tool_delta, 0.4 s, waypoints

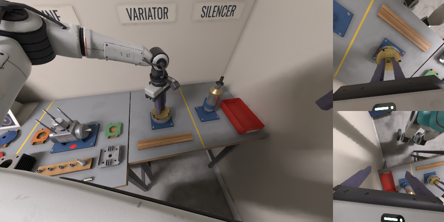R 400 163 149, 0 100 0, -98 0 20, 128. L -30 429 378, 0 100 1, -59 0 -81, 25. Base. Head 11 49. Camera 1336, 0 76 65, 100 0 0

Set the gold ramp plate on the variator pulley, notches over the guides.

R500500500 L500500505500500500492 B500500500 E500500
